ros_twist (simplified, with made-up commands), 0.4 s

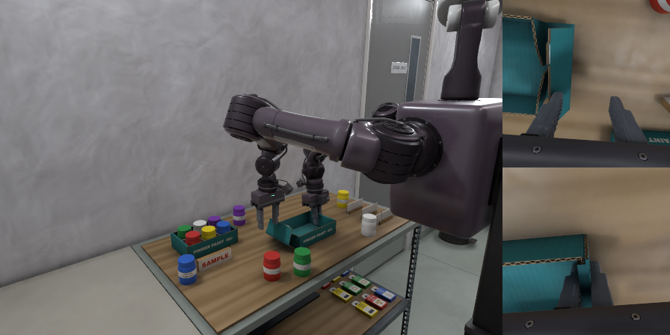R 520 -66 31, -13 -1 -99, 5 -100 0, 9. L 504 192 103, 0 0 -100, -5 100 0, 53. Base. Camera -253 769 553, 80 -54 -26, -57 -82 -2

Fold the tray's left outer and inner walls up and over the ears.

right_twist: {linear: {x: 0.000, y: -0.001, z: 0.000}, angular: {x: 0.00, y: 0.00, z: 0.00}}
right_gripper: {position: 0.000}
left_twist: {linear: {x: 0.006, y: -0.112, z: -0.016}, angular: {x: -0.40, y: -0.01, z: 0.00}}
left_gripper: {position: 0.056}
cmd_vel: {linear: {x: 0.000, y: 0.000}, angular: {z: 0.000}}
